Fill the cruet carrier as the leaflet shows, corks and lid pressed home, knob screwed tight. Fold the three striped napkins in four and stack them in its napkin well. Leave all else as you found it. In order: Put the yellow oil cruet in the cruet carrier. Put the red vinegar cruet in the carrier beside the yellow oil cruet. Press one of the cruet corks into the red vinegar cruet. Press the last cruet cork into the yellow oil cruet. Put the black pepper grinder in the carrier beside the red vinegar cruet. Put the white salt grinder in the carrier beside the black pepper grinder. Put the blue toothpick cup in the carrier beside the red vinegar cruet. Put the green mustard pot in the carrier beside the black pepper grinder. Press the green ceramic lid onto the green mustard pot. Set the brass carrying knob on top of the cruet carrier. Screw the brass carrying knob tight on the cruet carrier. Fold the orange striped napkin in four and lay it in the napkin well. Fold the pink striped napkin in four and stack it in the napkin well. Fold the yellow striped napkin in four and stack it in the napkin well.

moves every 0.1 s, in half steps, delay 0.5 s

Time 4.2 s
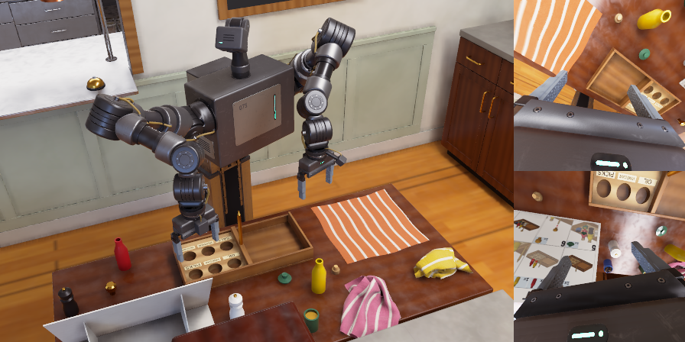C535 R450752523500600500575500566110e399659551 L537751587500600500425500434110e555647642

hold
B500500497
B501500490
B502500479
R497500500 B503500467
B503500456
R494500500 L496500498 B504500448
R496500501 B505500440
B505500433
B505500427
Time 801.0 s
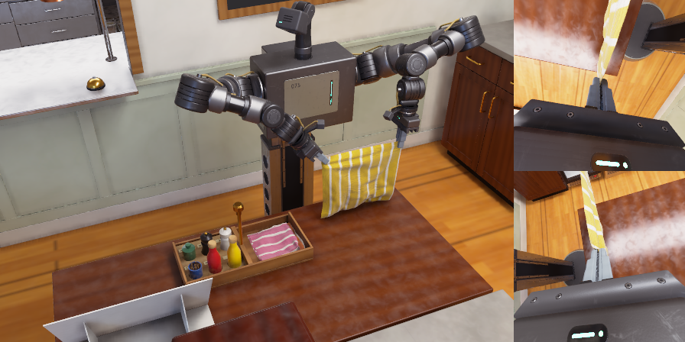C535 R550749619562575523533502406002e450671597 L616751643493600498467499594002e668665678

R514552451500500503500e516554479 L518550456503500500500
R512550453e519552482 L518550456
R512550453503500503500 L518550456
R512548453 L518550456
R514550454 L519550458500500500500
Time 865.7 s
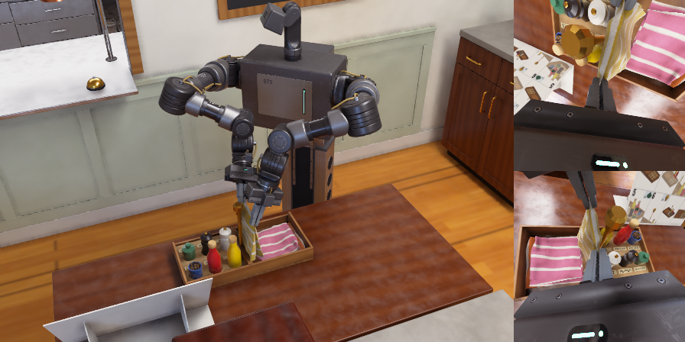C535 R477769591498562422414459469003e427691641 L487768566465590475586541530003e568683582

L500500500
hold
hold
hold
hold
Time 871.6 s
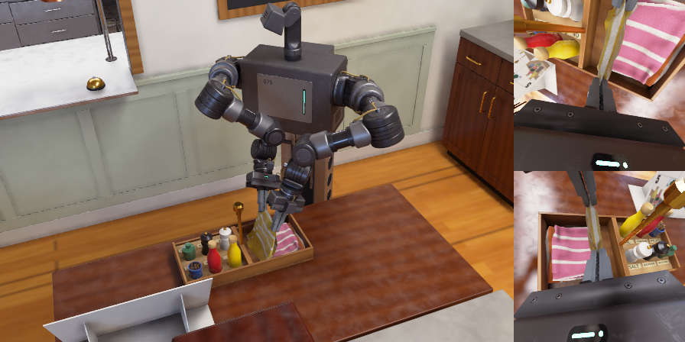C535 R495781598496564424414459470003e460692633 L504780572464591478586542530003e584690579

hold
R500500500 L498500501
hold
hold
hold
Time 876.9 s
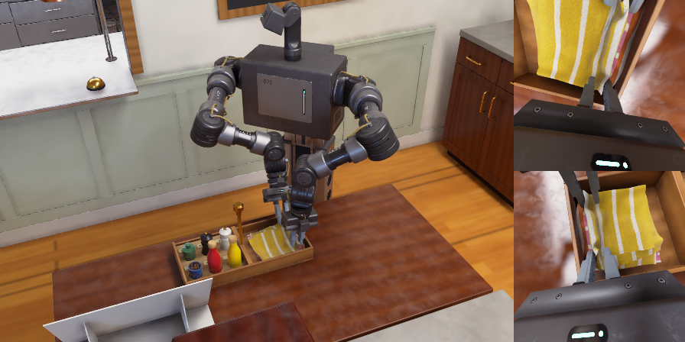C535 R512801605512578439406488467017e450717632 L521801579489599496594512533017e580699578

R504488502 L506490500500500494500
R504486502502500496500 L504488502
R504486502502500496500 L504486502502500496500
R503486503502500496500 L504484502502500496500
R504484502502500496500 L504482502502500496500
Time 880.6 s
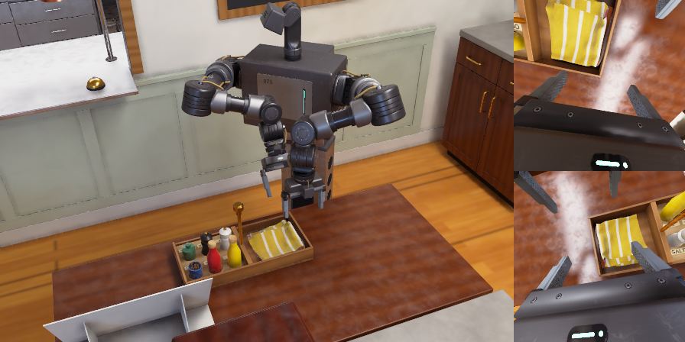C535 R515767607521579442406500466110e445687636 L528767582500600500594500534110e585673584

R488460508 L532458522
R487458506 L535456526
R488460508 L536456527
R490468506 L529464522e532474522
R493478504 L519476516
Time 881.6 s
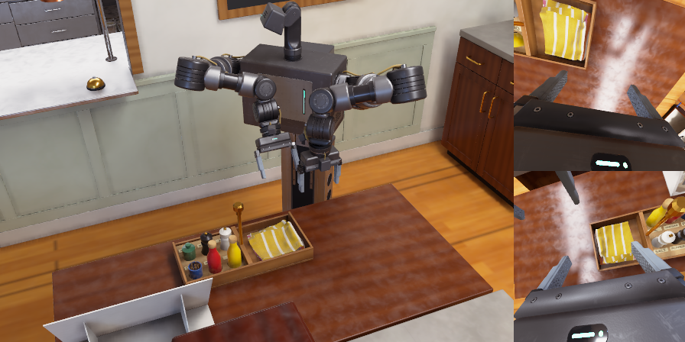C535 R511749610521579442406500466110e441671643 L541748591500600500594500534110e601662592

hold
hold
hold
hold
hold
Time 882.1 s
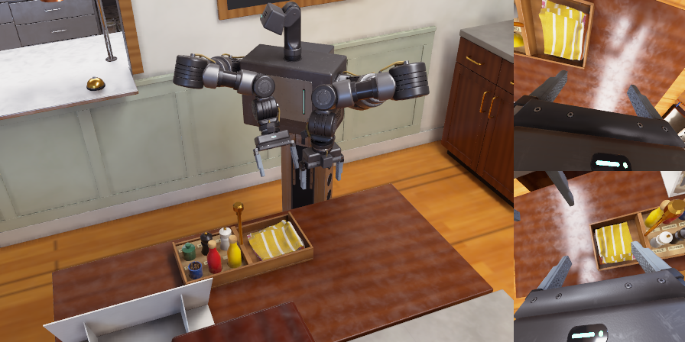C535 R510748610521579442406500466110e440671643 L542747591500600500594500534110e601661592

hold
hold
hold
hold
hold
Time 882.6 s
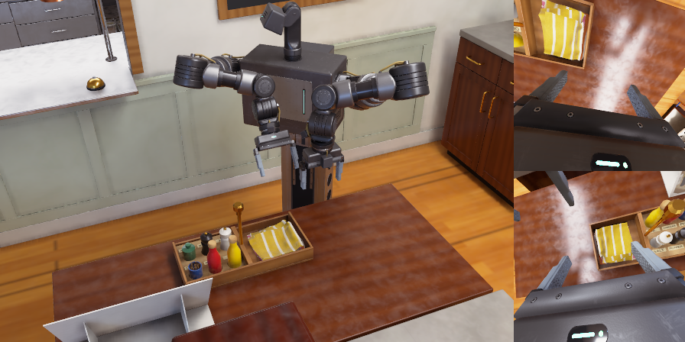C535 R510748610521579442406500466110e440671643 L542748591500600500594500534110e601661592

hold
hold
hold
hold
hold
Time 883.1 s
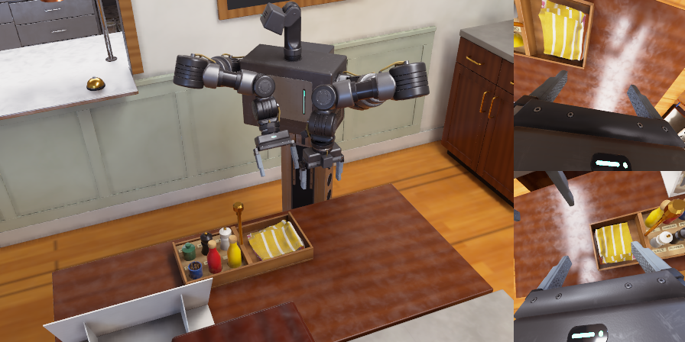C535 R510748610521579442406500466110e440671643 L542747591500600500594500534110e601661592

done
